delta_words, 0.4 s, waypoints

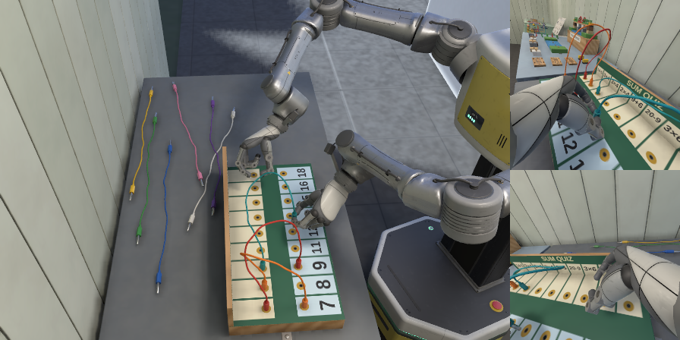R 4 946 923, 2 70 -71, -100 0 -3, 11, tips 17 32 122, 18 71 124, 6 47 80, -11 43 71. L 104 952 778, -70 71 13, 19 0 98, 2, tips 17 -37 122, 19 -62 124, 7 -48 69, -11 -46 62. Base. Camera 1056, 0 71 71, 100 0 0

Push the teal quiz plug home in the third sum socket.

R right 1 near 2t500501500i500499500m500500500r500500500 L right 1 down 1 near 2 close 2t500495499i501505498m500500500r500500500 B500500500
